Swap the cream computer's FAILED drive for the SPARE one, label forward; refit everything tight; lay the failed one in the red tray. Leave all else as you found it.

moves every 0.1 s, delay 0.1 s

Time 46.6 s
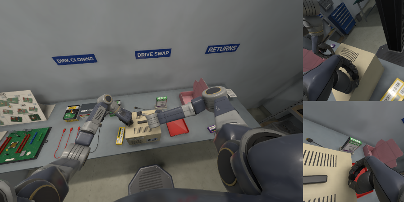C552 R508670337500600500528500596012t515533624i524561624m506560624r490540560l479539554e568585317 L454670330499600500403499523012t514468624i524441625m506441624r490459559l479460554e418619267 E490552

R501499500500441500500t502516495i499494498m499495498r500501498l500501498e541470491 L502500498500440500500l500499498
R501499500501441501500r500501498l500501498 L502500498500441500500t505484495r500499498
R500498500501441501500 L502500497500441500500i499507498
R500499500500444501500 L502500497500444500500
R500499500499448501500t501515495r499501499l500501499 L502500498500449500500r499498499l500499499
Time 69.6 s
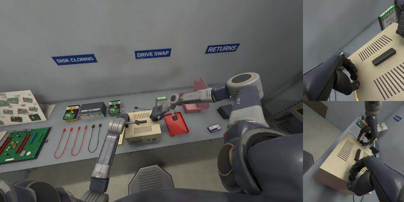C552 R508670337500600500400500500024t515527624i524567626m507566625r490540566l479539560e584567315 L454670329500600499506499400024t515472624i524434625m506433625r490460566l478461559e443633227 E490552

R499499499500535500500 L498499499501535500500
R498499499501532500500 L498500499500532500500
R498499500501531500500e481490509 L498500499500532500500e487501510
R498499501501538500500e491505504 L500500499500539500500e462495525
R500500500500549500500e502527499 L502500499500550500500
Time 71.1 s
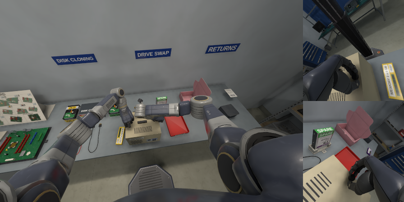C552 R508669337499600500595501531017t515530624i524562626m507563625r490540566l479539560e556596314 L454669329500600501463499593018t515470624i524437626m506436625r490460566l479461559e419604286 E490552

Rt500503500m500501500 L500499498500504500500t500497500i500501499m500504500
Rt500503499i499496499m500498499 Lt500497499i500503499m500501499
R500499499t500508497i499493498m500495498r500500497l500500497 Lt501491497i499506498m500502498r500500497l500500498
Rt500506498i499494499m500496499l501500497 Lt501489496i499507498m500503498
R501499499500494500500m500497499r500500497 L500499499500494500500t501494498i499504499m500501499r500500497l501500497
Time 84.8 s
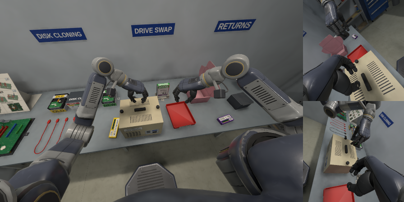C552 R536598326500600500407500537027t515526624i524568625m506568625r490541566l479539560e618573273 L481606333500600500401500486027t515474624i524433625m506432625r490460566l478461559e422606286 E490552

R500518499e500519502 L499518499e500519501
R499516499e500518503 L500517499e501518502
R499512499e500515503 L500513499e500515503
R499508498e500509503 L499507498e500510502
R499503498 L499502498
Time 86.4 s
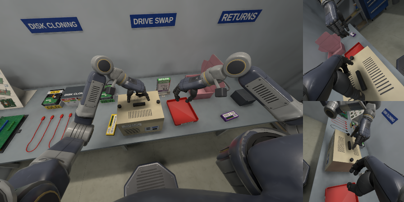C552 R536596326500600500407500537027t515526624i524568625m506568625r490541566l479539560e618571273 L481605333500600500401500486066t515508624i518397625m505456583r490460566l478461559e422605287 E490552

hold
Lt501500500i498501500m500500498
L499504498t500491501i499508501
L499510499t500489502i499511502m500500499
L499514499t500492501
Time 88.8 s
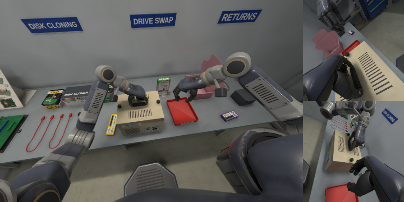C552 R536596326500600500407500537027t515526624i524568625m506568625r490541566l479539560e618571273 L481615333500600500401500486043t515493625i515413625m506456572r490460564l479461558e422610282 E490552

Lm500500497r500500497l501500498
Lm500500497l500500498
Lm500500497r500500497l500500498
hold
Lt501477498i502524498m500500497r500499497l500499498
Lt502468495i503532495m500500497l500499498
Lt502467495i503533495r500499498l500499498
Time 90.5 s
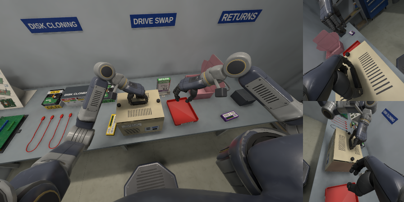C552 R536596326500600500407500537027t515526624i524568625m506568625r490541566l479539560e618571273 L481611333500600500401500486043t515492624i516414625m506455563r490457556l478458551e422609284 E490552

hold
L499497498
L497490498t502472496i501529496
L495482498t502475497i501526497
L486481497t502477498i501524498e490489505
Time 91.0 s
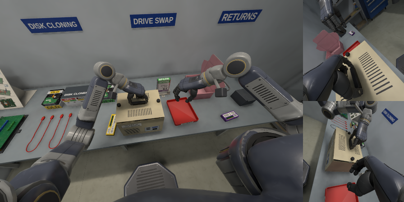C552 R536596326500600500407500537027t515526624i524568625m506568625r490541566l479539560e618571273 L480610333500600500401500486043t515492624i516414625m506455563r490457556l478458551e422608284 E490552

L476484496t501479498i502522498e477488500
L464489494t501480498i502521498e464487492
L456495492t501481498i502520498e457487485
L452497492i501519499e455485479
L452497492t500482499e458484477
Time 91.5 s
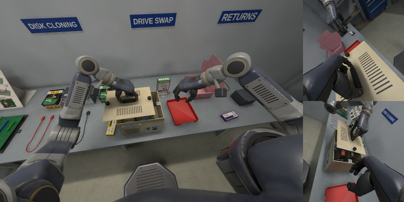C552 R536596326500600500407499537027t515526624i524568625m506568625r490541566l479539560e618571273 L466604331500600500401500486043t516493624i515414625m506455563r490457556l478458551e408602282 E490552

L452497492i501518499e464484477
L453497492e469486476
L453497492t500482499e471484475
L454497492e473482476
L458497493e478483479
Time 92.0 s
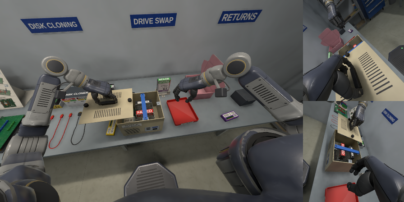C552 R537596326500600500407500537027t515526624i524568625m506568625r490541566l479539560e618571273 L439603327500600500401500486044t515493624i515414626m506455563r490457556l478458551e388594268 E490552

L465497494i501517499e483484482
L474498495e487485486
L482498496e492490491
L492498498e496495496
L498498499
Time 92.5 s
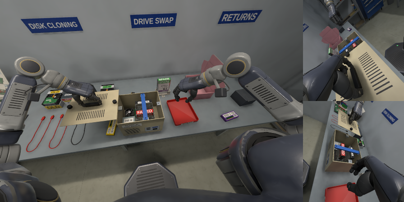C552 R537596326500600500407500537027t515526624i524568625m506568625r490541566l479539560e618572273 L422603325500600500401500486044t515493624i515414626m506455563r490457556l478458551e380586259 E490552

hold
hold
hold
hold
L502498499
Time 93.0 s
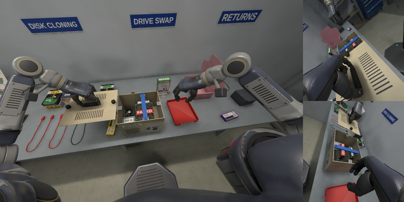C552 R537596326500600500407500537027t515526624i524568625m506568625r490541566l479539560e618571273 L421603325500600500401500486044t515493624i515414626m506455563r490457556l478458551e379586259 E490552

hold
hold
L501498498
hold
hold
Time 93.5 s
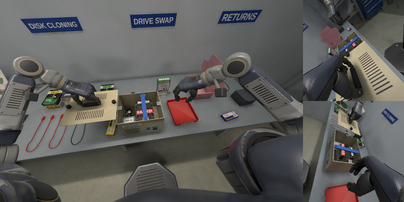C552 R537596326500600500407500537027t515526624i524568625m506568625r490541566l479539560e618571273 L422603325500600500401500486044t515493624i515414626m506455563r490457556l478458551e379586259 E490552

R492502500500497500500t500493500i500507500m501506500
R482505501500494500500
R471508503500491500500
R462510505500489500500m500502500
R454512505500487500500e474499545
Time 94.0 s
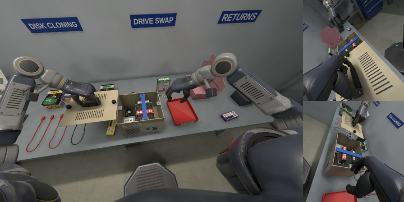C552 R527599328500600500404500527040t514519624i524574625m507574625r490541566l479539560e615572281 L422603325500600500401500486044t515493624i515414626m506455563r490457556l478458551e379586259 E490552

R450513506500485500500e470499546
R450514506501484500500e463501545
R450514505501485500500e462503540
R453513504500486501500e459504535
R459511504500487501500e462504528
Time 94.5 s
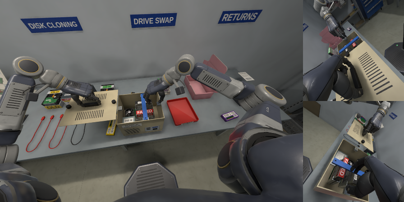C552 R500607331501600500400501499040t514519624i524575625m506574625r490541566l479539560e598572305 L422603325500600500401500486044t515493624i515414626m506455563r490457556l478458551e380586258 E490552

R469508503501490501500
R479506502501494500500
R490503500
R498500499500499501500
hold
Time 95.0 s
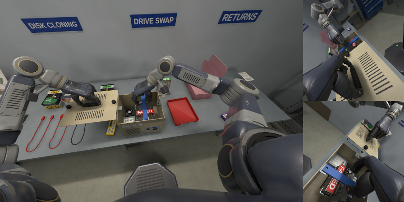C552 R487611333501600500401501486040t514519624i524575625m506574625r490541566l479539560e584573315 L422603324500600500401500486044t515493624i515414626m506455563r490457556l478458551e380586258 E490552

hold
hold
hold
R502499498
hold
R502499499
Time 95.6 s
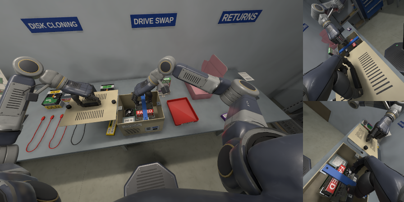C552 R487611333500600500401500485040t514519624i524575625m506574625r490541566l479539560e584574314 L422603325500600500401500486044t515493624i515414626m506455563r490457556l478458551e380586258 E490552

hold
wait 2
R501506499
R501512499
R502514499
R502514499
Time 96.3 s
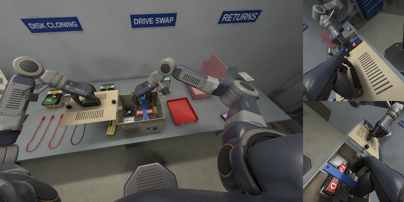C552 R487613333500600500401500485040t514519624i524575625m506574625r490541566l479539560e584576314 L422603325500600500401500486044t515493624i515414626m506455563r490457556l478458551e380586258 E490552

R501513499e500504499
R501512499
R501507499
hold
R501500499
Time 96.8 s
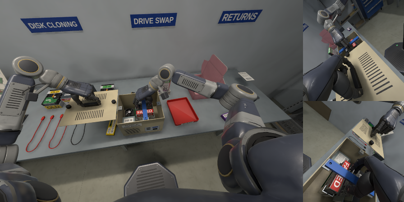C552 R487620333500600499401500485040t514519624i524575625m506574625r490541566l479539560e584578313 L422603325500600500401500486044t515493624i515414626m506455563r490457556l478458551e380586258 E490552

Rt501505500i500496500m500496500
Ri500495500m500495500
Rt500505500i500495500m500495500
Rt500504500i500495500m500495500
Rt500504500i500495500m500495500
Ri500495500m500495500
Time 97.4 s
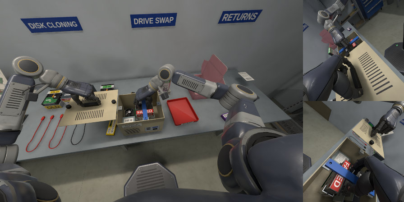C552 R487620333500600500401500485029t515524624i524569625m506569625r490541566l479539560e584578313 L422603325500600500401500486044t515493624i515414626m506455563r490457556l478458551e380586258 E490552

Rt500504500i500495500m500495500
Rt500504500i500495500m500495500
Rt500501500i500499500m499500500
Rt501514496i498493498m499493497r500500499l500500499
Rt503529488i497485494m499486493r500500497l500500497
Rt505540481i497479491m499480490
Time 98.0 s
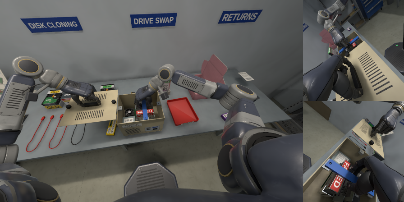C552 R487620333500600500401500485021t515528624i524564626m506564625r490541566l479539560e584578313 L422603325500600500401500486044t515493624i515414626m506455563r490457556l478458551e380586258 E490552

Rt505538482r500500497
R501496499t505538482i497479492r500500497l501500498
R501494499m501480491l501501498
R501493499m501480490r500500497l501501498
R501491499501501500500i496479491r500500497l500500498
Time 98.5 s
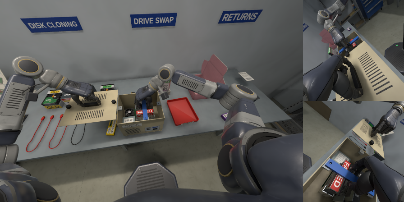C552 R488620333500600499401500485018t515530624i524563625m505563625r490540561l479540556e584578313 L422603324500600500401500486044t515493624i515414626m506455563r490457556l478458551e380586258 E490552

R501489498
R501493498500500500500t504538481r499501497l500500498
R501491499
R501488499
R501484499r500501499l500501499
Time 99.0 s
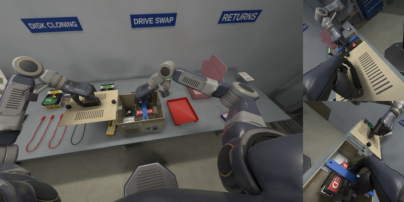C552 R487615333500600500401500486017t516530624i523562625m508562625r490541558l479540553e584576314 L422603325500600500401500486044t515493624i515414626m506455563r490457556l478458551e380586259 E490552

R501483499 Lt499483499
R501489498
Rt503538481r500501499l500501499
hold
hold
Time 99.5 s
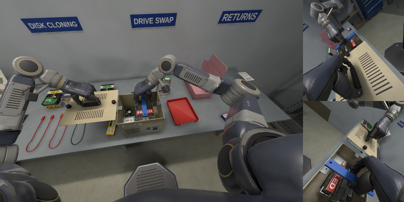C552 R487609333500600500401500486017t516530624i523562625m508562625r490542557l478541552e584574314 L422603325500600500401500486044t514493624i515414626m506455563r490457556l478458551e380586258 E490552

R509499501t503533485i498483493m497483492e506498497
R519499502t503529488i499485495m497485493e514499492
R531499503t502527490i499487495m497487494e521503486 Lt502483499
R541499503t502525491i499488496m498488495e525505481
R548498504t502523492i498489496e528505477
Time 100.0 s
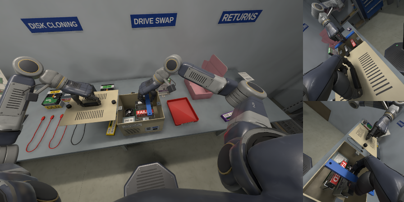C552 R495609334500600500401500486018t515530624i524562625m506563625r490542556l478542551e590574311 L422603324500600500401500486044t514493624i515414626m506455563r490457556l478458551e380586258 E490552

R552499505t502522492m500489495e527504475
R554499506t502521493i498490497e525504474
R554499506m500490496e521504475
R553502506500499499500t501520494e519503476
R552505506e516503477
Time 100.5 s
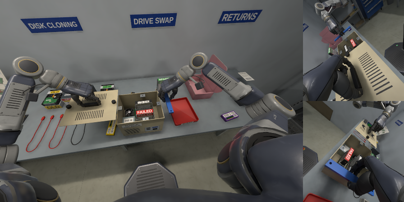C552 R523609338500600500401500486018t515529624i524563625m506563625r490542556l478542551e604577296 L422603325500600500401500486044t515493624i515414626m506455563r490457556l478458551e379586258 E490552

R551509506e513505478
R551513505i499491497e511505479
R549519505e508506482
R548522505e506506485
R547524505500499500500e504506488 L500498499
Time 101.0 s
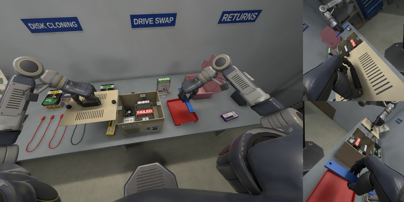C552 R551616341500600500401500485019t515529624i524562625m506563625r490542556l478542551e612580283 L422603325500600500401500486044t515493624i515414626m506455563r490457556l478458551e379586258 E490552

R546525505e502506491
R545525505e501504495
R546525505e500503498
R546525505e499502501
R545526505e497501505
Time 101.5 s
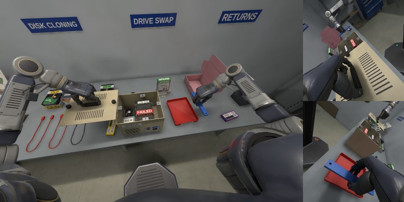C552 R577629345500600500401500484019t515529624i524562625m506563625r490542556l478542551e613583278 L422603325500600500401500486044t515493624i515414626m506455563r490457556l478458551e379586259 E490552

R540530504e495503509
R532535503e493505511
R518536502
R506534500t503520493
R501525499
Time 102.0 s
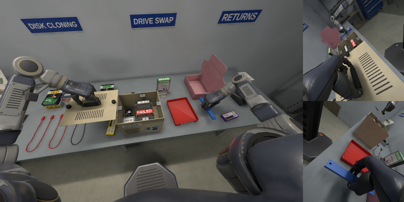C552 R596648347499600500401499484019t515529624i524562625m506563625r490542556l478542551e610586281 L422603325500600500401500486044t515493624i515414626m506455563r490457556l478458551e379586258 E490552

R499516499
R500511499
R500510499
R500509499
R499508499t501515496i498493498m500493497
